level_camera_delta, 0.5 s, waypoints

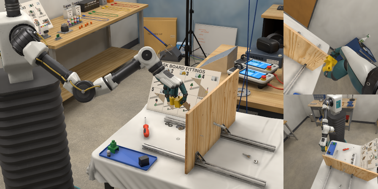R 118 751 1487, 10 99 -4, 85 -10 -52, 49, tips 15 14 125, 23 78 125, 7 78 125, -10 43 56, -22 42 51. Base. Camera 1853, -1 44 90, 100 3 0

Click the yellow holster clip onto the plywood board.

R540497474503501511485t504544485i498477494m499477493r500499500l500500500 B500500500
